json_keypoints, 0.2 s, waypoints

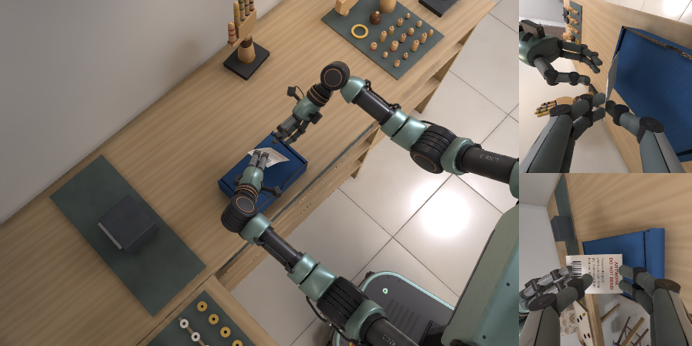R 677 -161 148, 24 70 -67, -22 -63 -74, 36, tips 0 -27 145, 12 26 146, -12 26 146. L 691 -69 163, 27 -81 -53, -6 53 -84, 0, tips 0 7 144, 12 -7 146, -12 -6 146. Base. Camera 395 375 1402, 21 -31 -93, -84 -54 -1
{"right": {"points": [648.1, -245.3, 228.4, 683.1, -143.5, 168.6, 671.0, -178.7, 127.3], "thumb": [0.0, -26.6, 145.0], "index": [11.5, 26.2, 146.2], "middle": [-11.5, 26.2, 146.2]}, "left": {"points": [658.4, 28.1, 226.6, 690.0, -63.2, 154.7, 691.1, -73.9, 171.6], "thumb": [0.0, 7.0, 144.2], "index": [11.5, -6.7, 145.6], "middle": [-11.5, -6.2, 146.0]}, "base": [0.0, 0.0, 0.000]}

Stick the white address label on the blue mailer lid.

{"right": {"points": [648.2, -245.2, 228.4, 683.3, -143.1, 169.0, 671.0, -178.9, 127.0], "thumb": [0.0, -27.7, 144.8], "index": [11.5, 27.2, 146.3], "middle": [-11.5, 27.1, 146.2]}, "left": {"points": [653.7, 36.4, 210.2, 689.2, -59.0, 145.9, 687.3, -69.2, 163.0], "thumb": [0.0, 1.8, 142.1], "index": [11.5, -2.5, 143.3], "middle": [-11.5, -0.4, 143.5]}}
